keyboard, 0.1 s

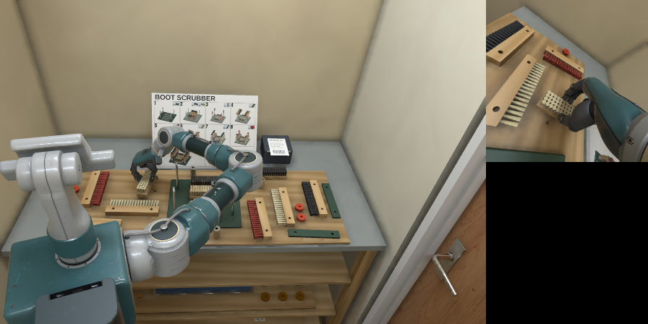R -291 925 982, 0 100 0, -99 0 13, 27, tips 15 27 124, 24 68 125, 6 68 125, -10 40 60, -21 40 54. Base. Camera 996, 5 64 77, 100 -7 0

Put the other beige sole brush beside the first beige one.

> r6 x15 thumb -1 -5 2 index 0 2 1 middle 0 2 1
